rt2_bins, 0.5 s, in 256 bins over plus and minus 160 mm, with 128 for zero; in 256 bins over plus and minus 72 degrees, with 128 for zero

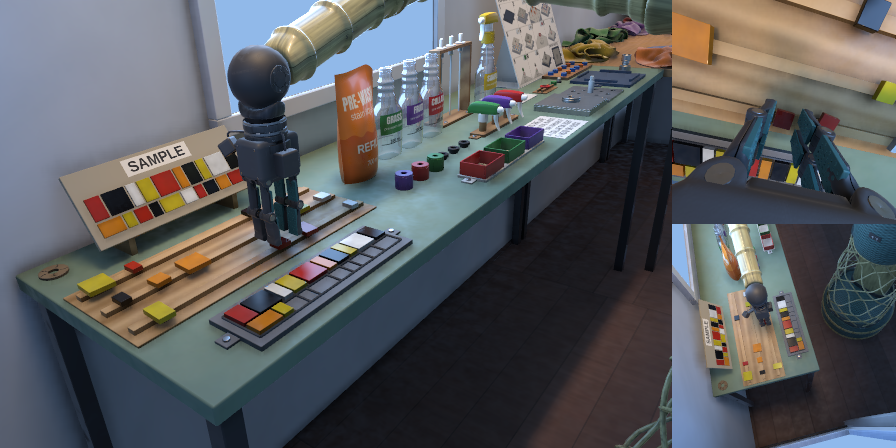R 765 -196 46, 0 0 -100, -64 -77 0, 32. Camera 607 585 414, 8 -90 -43, -100 -5 -7

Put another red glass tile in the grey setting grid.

0 128 129 123 128 128 127 183
